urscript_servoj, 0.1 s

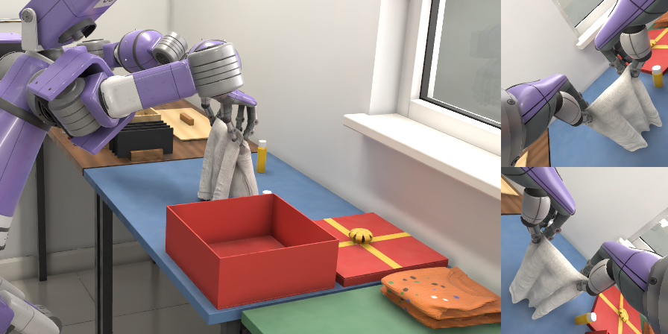R joints -21 125 59 127 63 -63 76, 522 -173 209, 12 -3 -99, 99 6 12, 2, tips 14 33 125, 22 49 125, 3 52 126, -12 47 122. L joints 120 23 -76 107 55 -79 55, 548 -51 211, 12 -3 -99, -88 45 -12, 2, tips 15 -35 125, 22 -51 126, 4 -52 127, -13 -48 122. Torso joints 349. Base. Camera -658 -1645 753, 61 73 -32, 78 -62 6
servoj([-0.3645, 2.1896, 1.0212, 2.2128, 1.0975, -1.1049, 1.3284]) # right
rq_move(249) # right
set_thumb([0.014, 0.033, 0.125]) # right
set_index([0.022, 0.049, 0.125]) # right
set_middle([0.003, 0.052, 0.126]) # right
set_ring([-0.012, 0.047, 0.122]) # right
servoj([2.0873, 0.4068, -1.3324, 1.8641, 0.9530, -1.3731, 0.9651]) # left
rq_move(251) # left
set_thumb([0.015, -0.035, 0.125]) # left
set_index([0.022, -0.051, 0.126]) # left
set_middle([0.004, -0.052, 0.127]) # left
set_ring([-0.013, -0.048, 0.122]) # left
set_torso([0.349])
set_base([0.000, 0.000, 0.0000])

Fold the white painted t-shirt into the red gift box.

servoj([-0.3251, 2.1836, 1.0341, 2.2171, 1.1222, -1.1190, 1.3137]) # right
rq_move(255) # right
set_thumb([0.022, 0.080, 0.098]) # right
set_index([0.017, 0.021, 0.109]) # right
set_middle([0.005, 0.036, 0.117]) # right
set_ring([-0.012, 0.048, 0.122]) # right
servoj([2.1130, 0.4066, -1.3103, 1.8711, 0.9620, -1.3913, 0.9590]) # left
rq_move(255) # left
set_thumb([0.021, -0.084, 0.096]) # left
set_index([0.017, -0.022, 0.110]) # left
set_middle([0.005, -0.035, 0.117]) # left
set_ring([-0.013, -0.047, 0.122]) # left
set_base([0.000, 0.000, 0.0002])
